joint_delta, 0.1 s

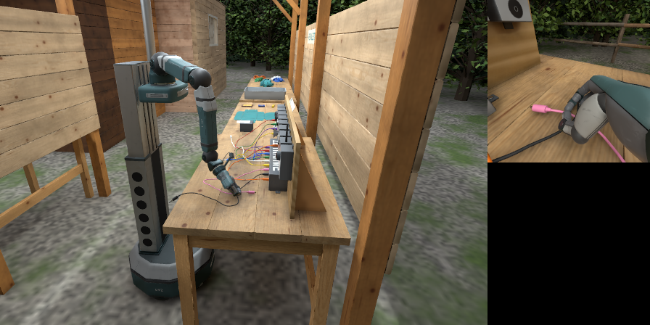R joints 42 92 86 -50 55, 507 -350 846, 64 9 -76, 13 -99 -1, 0, tips 18 35 106, 20 49 107, 7 44 64. Torso joints 915. Base. Camera 622 -1512 1509, -8 92 -39, 100 9 1

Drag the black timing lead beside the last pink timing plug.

R525489552459501501t501508497i502494496m500501499 B500500500
